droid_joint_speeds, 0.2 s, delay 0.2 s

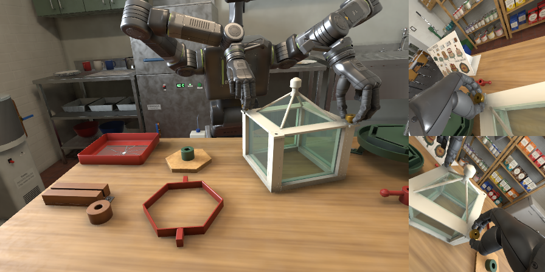R joints 135 27 -107 124 -102 74 -85, 439 -38 187, 0 0 -100, 100 8 0, 20, tips 14 29 124, 24 64 125, 6 63 125, -10 40 60, -21 39 54. L joints 135 30 -125 92 83 -70 87, 612 193 186, -1 0 -100, -89 -45 1, 20, tips 15 -29 124, 24 -64 125, 7 -64 125, -10 -40 60, -21 -40 54. Torso joints 177. Base. Camera 1163 -196 399, -92 3 -39, 6 100 -7

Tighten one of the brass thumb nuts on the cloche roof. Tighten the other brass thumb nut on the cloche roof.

[0.05, -0.58, -0.13, -0.60, 0.77, 0.67, 1.31, 0.95, 0.000, 0.000, 0.000, 0.000, 0.000, 0.000, 0.000, 0.000, 0.000, 0.000, 0.000, 0.000, 0.000, 0.000, 0.000, -0.27, 0.35, 0.30, -0.23, 0.79, 0.58, -2.32, 0.95, 0.000, 0.000, 0.000, 0.000, 0.000, 0.000, 0.000, 0.000, 0.000, 0.000, 0.000, 0.000, 0.000, 0.000, 0.000, 0.002, 0.000, 0.000, 0.00]
